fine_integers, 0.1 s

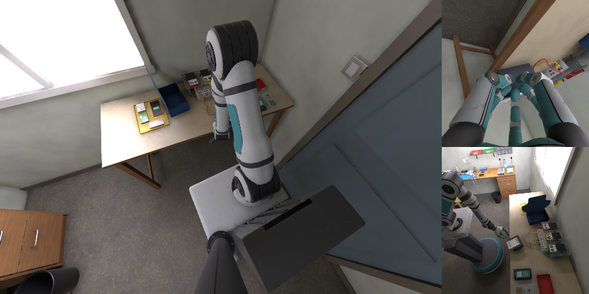R 505 -93 921, 65 -29 -70, 63 -31 71, 16, tips 0 -16 146, 15 -5 147, 9 13 147, -9 13 147, -15 -5 147. Base. Camera -2 158 1696, 42 -21 -89, -44 -90 0
50536,-9252,92118,20500,12945,5544,1629,0,-1618,14636,1494,-506,14652,914,1310,14658,-949,1322,14653,-1531,-476,14670,0,0,0

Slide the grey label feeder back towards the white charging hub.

50087,-10701,89775,20528,11437,5236,1582,0,-1591,14707,1484,-502,14654,974,1238,14617,-955,1253,14723,-1503,-451,14734,-4,-1,-1
